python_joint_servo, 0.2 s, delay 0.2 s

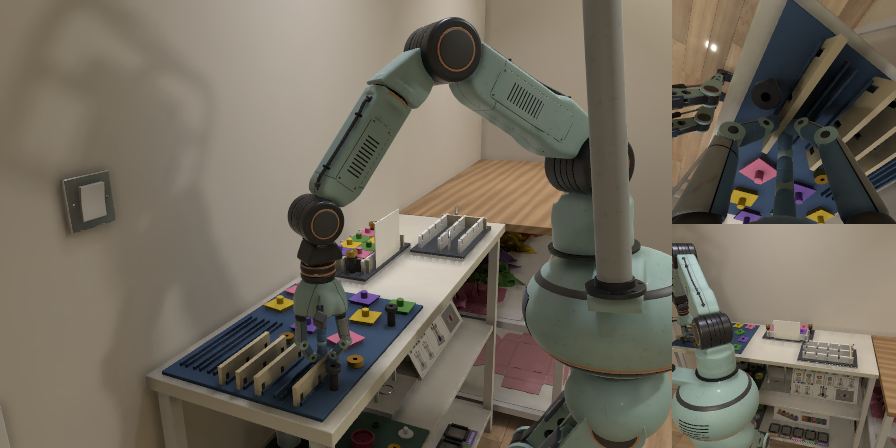R joints -48 45 93 -9 38 55, 343 410 45, 0 0 -100, 100 1 0, 2, tips 0 -12 146, 3 5 146, -6 5 144. Torso joints 286. Base. Camera -110 1157 537, 47 -84 -28, -88 -48 -4
arm.servo_j([-0.842, 0.780, 1.622, -0.157, 0.665, 0.954])
arm.gripper.move(0.002)
arm.move_thumb(0.000, -0.012, 0.146)
arm.move_index(0.003, 0.005, 0.146)
arm.move_middle(-0.006, 0.005, 0.144)
torso.move(0.286)
base.move(0.000, 0.000, 0.000)

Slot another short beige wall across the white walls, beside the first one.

arm.servo_j([-0.846, 0.742, 1.625, -0.152, 0.700, 0.950])
arm.gripper.move(0.035)
arm.move_thumb(0.000, 0.018, 0.125)
arm.move_index(-0.027, -0.016, 0.112)
arm.move_middle(0.024, -0.014, 0.115)
